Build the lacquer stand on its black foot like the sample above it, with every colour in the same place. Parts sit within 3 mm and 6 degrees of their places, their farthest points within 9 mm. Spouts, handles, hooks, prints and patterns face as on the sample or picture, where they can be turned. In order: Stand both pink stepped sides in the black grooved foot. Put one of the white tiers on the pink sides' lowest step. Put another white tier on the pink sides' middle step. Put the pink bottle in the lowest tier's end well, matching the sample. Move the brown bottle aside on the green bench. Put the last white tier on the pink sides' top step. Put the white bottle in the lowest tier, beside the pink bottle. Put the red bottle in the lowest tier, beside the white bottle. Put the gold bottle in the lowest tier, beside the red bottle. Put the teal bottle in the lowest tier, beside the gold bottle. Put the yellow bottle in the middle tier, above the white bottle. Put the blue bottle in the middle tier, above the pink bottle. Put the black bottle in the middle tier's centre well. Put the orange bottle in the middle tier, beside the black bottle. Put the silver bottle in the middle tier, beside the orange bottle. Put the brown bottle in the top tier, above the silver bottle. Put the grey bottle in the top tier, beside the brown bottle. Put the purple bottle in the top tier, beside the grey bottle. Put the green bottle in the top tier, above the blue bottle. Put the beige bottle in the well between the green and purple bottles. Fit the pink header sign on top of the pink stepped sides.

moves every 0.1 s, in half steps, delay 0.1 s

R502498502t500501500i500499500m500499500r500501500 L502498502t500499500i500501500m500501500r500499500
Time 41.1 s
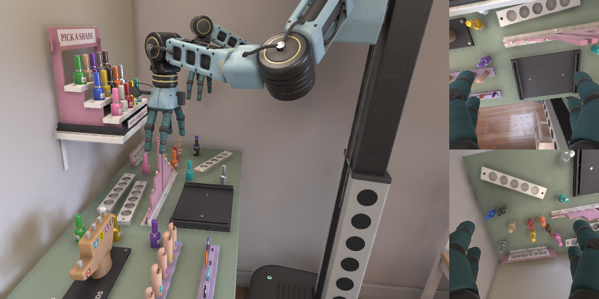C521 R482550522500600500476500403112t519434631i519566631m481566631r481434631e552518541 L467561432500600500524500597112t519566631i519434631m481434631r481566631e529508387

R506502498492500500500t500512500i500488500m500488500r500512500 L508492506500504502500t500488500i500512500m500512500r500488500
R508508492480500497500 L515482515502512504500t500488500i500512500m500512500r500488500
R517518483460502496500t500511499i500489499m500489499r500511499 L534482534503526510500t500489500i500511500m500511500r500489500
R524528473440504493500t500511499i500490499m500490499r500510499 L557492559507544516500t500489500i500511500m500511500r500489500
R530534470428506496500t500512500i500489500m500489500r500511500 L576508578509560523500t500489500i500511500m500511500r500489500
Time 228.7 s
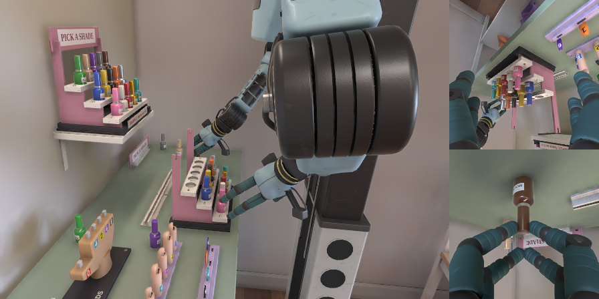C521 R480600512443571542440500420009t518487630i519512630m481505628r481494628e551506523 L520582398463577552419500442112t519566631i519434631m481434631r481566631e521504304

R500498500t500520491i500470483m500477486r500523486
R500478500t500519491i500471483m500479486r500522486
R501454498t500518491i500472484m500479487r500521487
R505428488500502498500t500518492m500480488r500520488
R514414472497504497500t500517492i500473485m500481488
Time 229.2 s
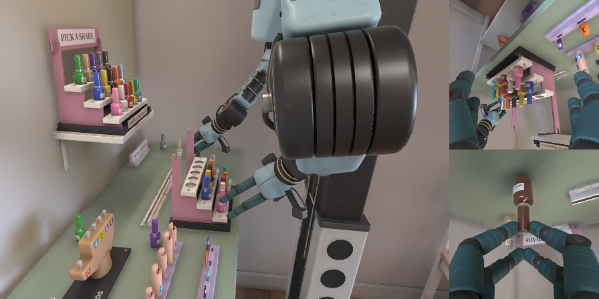C521 R480596512443571542440500420008t518488630i519512630m481505628r481494628e552504524 L520582398463577552419500442112t519566631i519434631m481434631r481566631e521504304

R525416443497508497500r500519488
R539424415498514499500i500474486m500481489r500519489
R548422390500518500500
R549414377501520504500e534542446
R534410368503520505500
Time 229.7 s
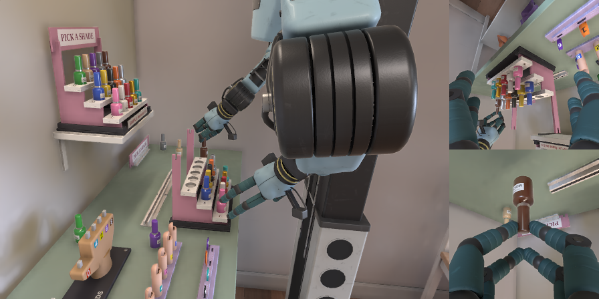C521 R487580498448573545435500424008t518488630i519512630m481505628r481494628e555500526 L520582398463577552419500442112t519566631i519434631m481434631r481566631e521504304

R514414363503522505500t500516493m500482489r500518489
R485434370503522503500
R466460383502520501500m500482490
R463496414502514500500i500475487r500518490
R472522445
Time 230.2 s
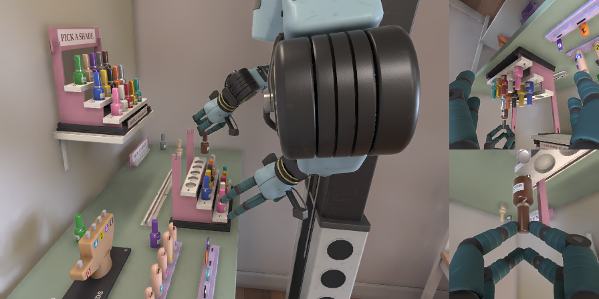C521 R487566473453570554424500434008t518487630i519512630m481505628r481494628e558515506 L520582397463577552419500442112t519566631i519434631m481434631r481566631e521504305

R486526475
R496518491498502500500
Rt500515493i500476487m500483490r500517490
hold
hold
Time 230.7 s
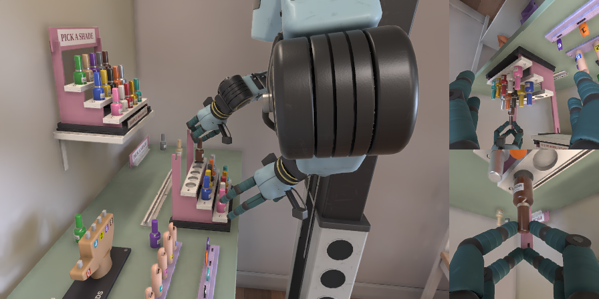C521 R485570468455570555423500437008t518487630i519512630m481505628r481494628e556520497 L520582398463577552419500442112t519566631i519434631m481434631r481566631e521504305

hold
R498506500500498500500
R498514500500496500500
R499522502
R500524502
R500518502
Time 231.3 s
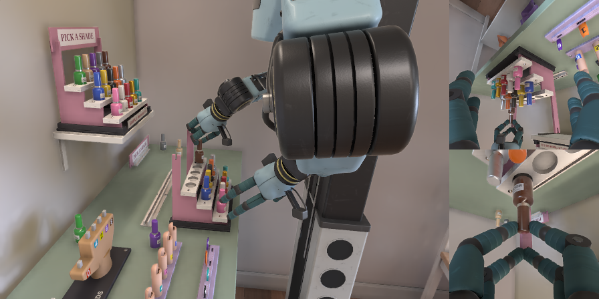C521 R484572468454570554424500436008t518487630i519512630m481505628r481494628e555520498 L520582397463577552419500442112t519566631i519434631m481434631r481566631e521504305

R500510500
hold
hold
hold
Rt500511495i500481491m500488493r500513493 L498492500t500494500i500506500m500506500r500494500
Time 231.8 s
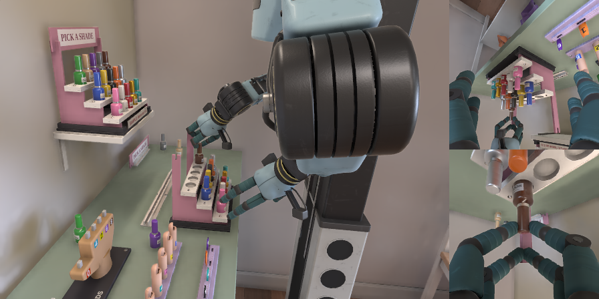C521 R484574468454570554424500435008t518487630i519512630m481505628r481494628e555521497 L520582397463577552419500442112t519566631i519434631m481434631r481566631e521504305

Rt500504499i500493498m500496498r500504498 L494484501t500488500i500512500m500512500r500488500
Rt500499500i500501500m500501500r500499500 L482482502500498500500t500488500i500511500r500488500
Rt500497500i500503500m500503500r500497500 L470482505500496500500t500489500i500510500m500510500r500489500
Rt500495500i500505500m500505500r500495500 L452490505498494500500t500488500i500510500m500510500r500489500
R499498502t500491500i500509500m500512501r500489501 L438498507498492499500t500488500i500510500m500511500r500489500
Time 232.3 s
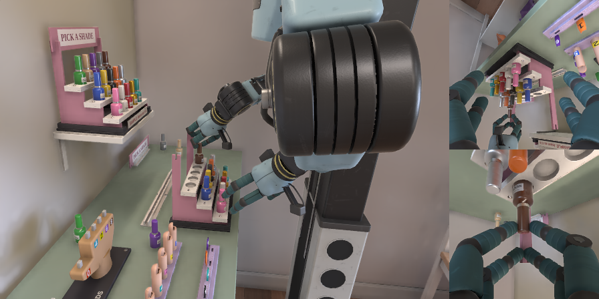C521 R484574468454571554424500435013t518485630i519514631m481507628r481492629e555521497 L518579398462577552419500441090t519553631i519446632m481446632r481553631e520503304

R499480502m500513502r500488502 L424504508498490499500t500489500i500510500m500510500r500489500
R499458502t500497500i500505500 L418508509498488499500t500489500i500510500m500510500r500489500
R493430512t500500501m500506502r500494502 L414508510498488499500t500488500i500510500m500510500r500489500
R484410528 L414510508498488499500t500488500i500511500m500511500r500489500
R467420561500502500500m500502501 L414508508498488499500t500489500i500511500m500511500r500488500
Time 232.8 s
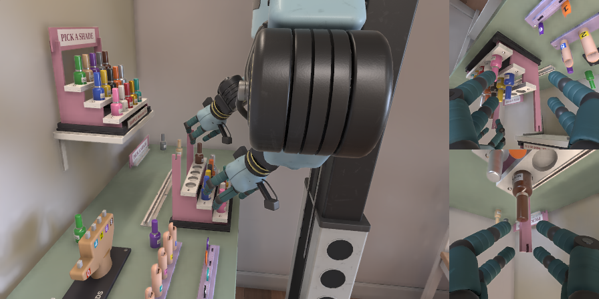C521 R484569468454571554424500435029t518477631i519522631m481520630r481480630e556520498 L504580399460578548423500436057t519534631i519460632m481461632r481537632e516504305

R448446593500504498500r500499500e480478560 L416508508498488499500t500494499i500512499m500512499r500488499
R434482619500504498500m500501500e474472572 L414508510498488499500t500496499i500511499m500507499r500494499
R426512631498504499500 L414510510498488499500t500498500i500506500m500506500r500495500
R424530638498504499500 L414510510497488497500i500502499m500503499r500497499
R424538639498504499500 L414508508498488499500t500493498i500509497m500511497r500489497
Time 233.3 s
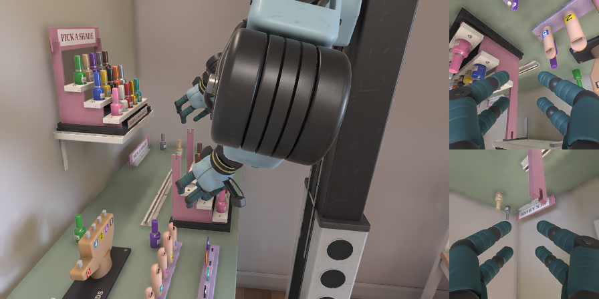C521 R474560486456572554423500436028t518478631i519522631m481522631r481478631e553516510 L486582401457579544429500430031t519523631i519476631m481474631r481524631e509506308

R428544639498506499500 L417508507498490499500t500498499i500504499m500504499r500497499e458506520
R432550638495506497500 L421508507498490499500t500501501i500500501m500500501r500502501
R439560638493508496500 L430510507500490498500
R443566639493508496500 L439514504500492498500t500502501
R445568639490508494500 L453524503500494498500
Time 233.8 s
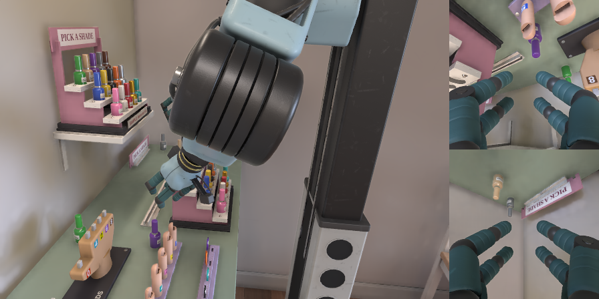C521 R459570513459574554420500439028t518478631i519522631m481522631r481478631e547510519 L470584402455580539434500425027t519522631i519479631m481478631r481521631e502507312

R447566638490508494500 L466538502498496500500
R443560641490508494500 L478546501498496500500
R443556639493508496500 L488546501
R445556630493506496500 L496538499
R451558613493506496500 L500528498
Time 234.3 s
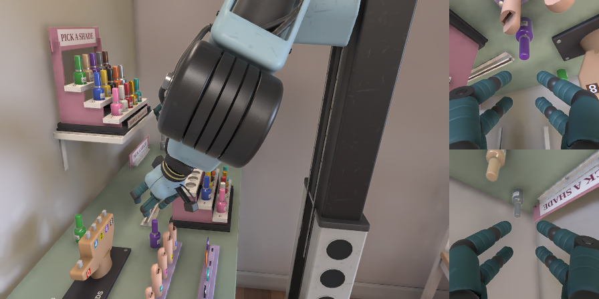C521 R447583542466579551417500444028t518478631i519522631m481522631r481478631e536510522 L462591403454581537437500423028t519522631i519478631m481478631r481523631e500510317

R465558578 L502516500
R480554544
R494540516
R499522504
hold
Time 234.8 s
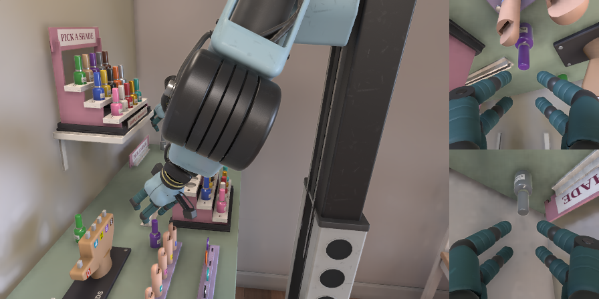C521 R440594558469581549416500446028t518478631i519522631m481522631r481478631e524512519 L462595403454581537437500422028t519522631i519478631m481478631r481523631e500512318

L501500498
L501500498
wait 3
R503498497 L503498497
R505498497
hold
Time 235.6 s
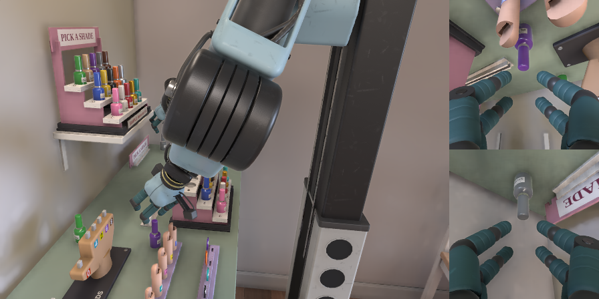C521 R440595558469581550416500446028t518478631i519522631m481522631r481478631e523513518 L462595403454581537437500422028t519522631i519478631m481478631r481523631e500512318

hold
hold
R501514498t500506500i500495501m500494500r500506500
R501530498t500511500i500489501m500489500r500511500
R501532498t500504500i500496500m500497500r500503500
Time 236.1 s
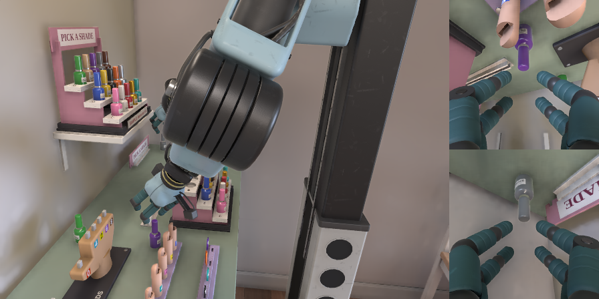C521 R440596557469581550416500446023t518481631i519520631m481520631r481480631e523513518 L462595403454581537437500422028t519522631i519478631m481478631r481523631e500512318

R501524498t500508497i500489496m500489496r500511496
Rt500503500i500495500m500496500r500504500
Rt500508497i500488496m500489496r500511496
Rt501516493i500477489m500480490r500520490
R502498500t501521488i500469481m500474483r500526483
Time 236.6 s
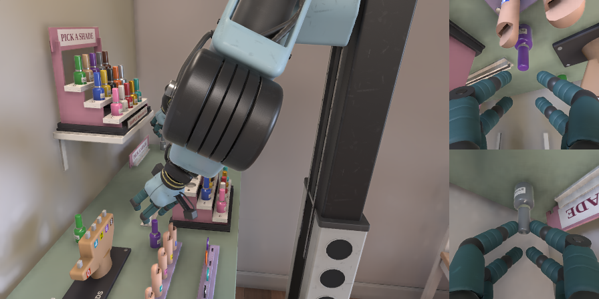C521 R440600557469581550416500446009t518487631i519513631m481508629r481493629e521514515 L462595403454581537437500422028t519522631i519478631m481478631r481523631e500511318

R502480500t500518491i500472484m500481488r500519488
R504456499t500517492i500474485m500482490r500517490
R507420496t500516493i500474486m500483491r500517491
R516394490r500516491
R535388475500498502500i500475487m500484491
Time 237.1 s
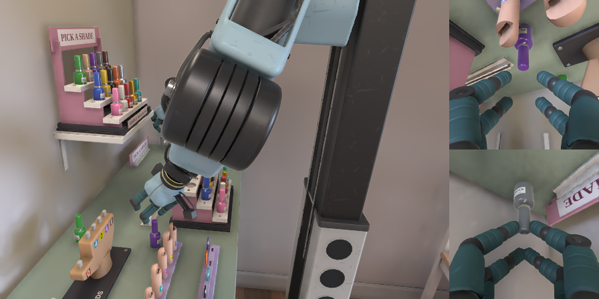C521 R441593557469581550416500446008t519488630i519513631m481505628r481495628e524512518 L462595403454581537437500422028t519522631i519478631m481478631r481523631e500512318

R555398456502494501500t500515493i500476487r500515491
R573420427502492501500t500515494i500477488m500486492r500514492
R581440402501488504500t500514494r500514493
R575454377499486504500m500486493
R563462361498484507500i500478489m500487493r500513493
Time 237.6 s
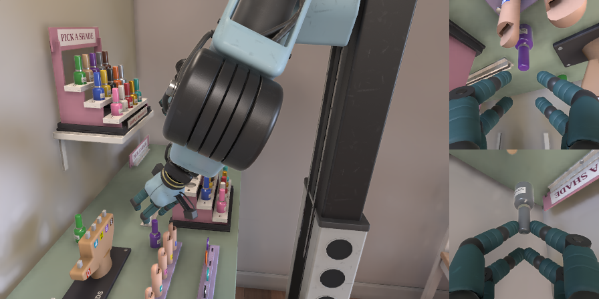C521 R453575545465580549418499442008t519488630i519513631m481505628r481494628e540503528 L462595403454581537437500422028t519522631i519478631m481478631r481523631e500512318

R547466351498484507500
R533468346496484507500t500513494i501479489m500488493e529510483
R522470343494482510500i501479490m500488494r500512494e517524475
R516472342494482510500t500513495i501479490
R511472341494482510500i501479490
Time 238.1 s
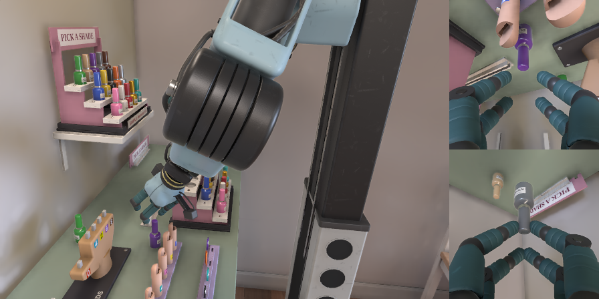C521 R460569516456579542426494433008t519488630i519513631m481505628r481494628e549502527 L462595403454581537437500422028t519522631i519478631m481478631r481523631e500511318

R507470342494482510500
R510468343494484508500
R516466346495484505500t500512495i501480491m500489495r500511495
R528460349497488503500i501481491m500490495r500510495
R541456354498490500500i501481491
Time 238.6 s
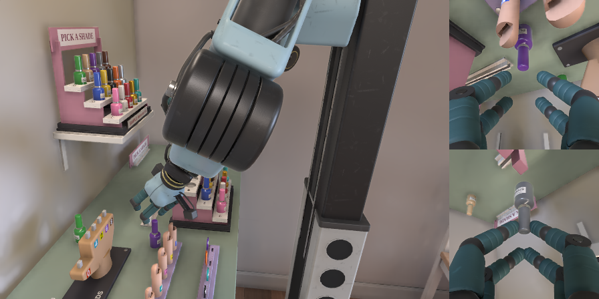C521 R462563484447578534434488426009t519488630i519513631m481506628r481494628e550512516 L462595403454581537437500422028t519522631i519478631m481478631r481523631e500512318

R561448370501498494500t500511495i501481491
R579448391505504488500i501482491
R584464420509508486500
R582492449509512486500
R565542472507510488500i501481491
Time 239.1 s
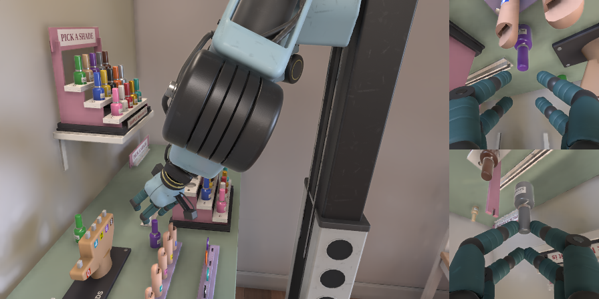C521 R475554461452580536434494425009t519488630i519513631m481506628r481494628e551521500 L462595402454581537437500422028t519522631i519478631m481478631r481523631e500512318

R548582486506508490500t500512495i501480490
R527592493i501480490m500489494r500511494
R516580498i501480490
R508550500i501480490
Ri501480490
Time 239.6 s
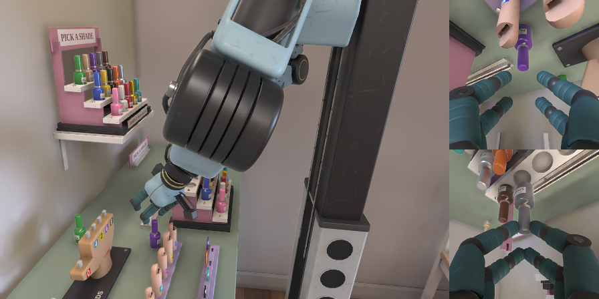C521 R483568459457580541430500428009t519488630i519513631m481506628r481494628e554522496 L462595403454581537437500422028t519522631i519478631m481478631r481523631e500512318

Ri501480491
Ri502480491
Ri502480491
R502500500i502480491
R502504501500502500500i502480491r500510495
R503510503500504500500i502480491m500490495
R503518503500506500500i502480491
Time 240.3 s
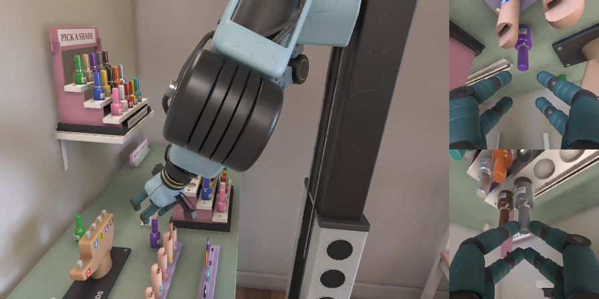C521 R483570459458581541430500428009t519488630i519513631m481506628r481494628e554522496 L462595403454581537437500422028t519522631i519478631m481478631r481523631e500512318

R503524503i502480491
R502522501t500511496i502480491
Ri502481491
Ri502481491
R502502500i502481491
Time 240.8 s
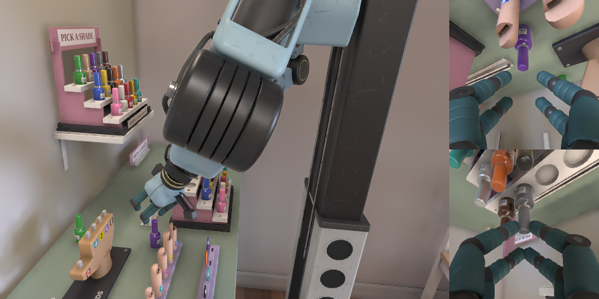C521 R483574459459581542428500430009t519488631i519513631m481506628r481494628e554522495 L462595403454581537437500422028t519522631i519478631m481478631r481523631e500512318

Ri502482491m500491495r500509495
Ri502482492
Rt500508497i502486494m500493497r500507497 L502502501t500494500i500506500m500506500r500494500
Rt500503499i501495498m500498499r500502499 L502516501t500496499i500504499m500504499r500497499
Rt500499500i500501500m500501500r500499500 L502530501t500490497i500516495m500515495r500485495
Rt500497500i500503500m500503500r500497500 L502532500t500495500i500505500m500505500r500495500
